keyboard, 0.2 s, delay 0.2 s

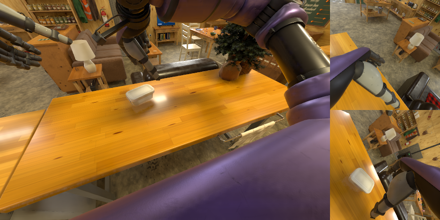R -100 251 535, 30 92 25, -64 -1 77, 122, tips 26 -19 216, 27 182 217, 11 76 130, -17 70 116, -38 68 105. L -491 154 516, 30 68 67, 95 -30 -12, 168, tips 26 19 216, 37 -182 218, 7 -183 219, -22 -184 213, -49 -181 180. Camera 470, 1 72 70, 100 -1 0

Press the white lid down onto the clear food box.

esc
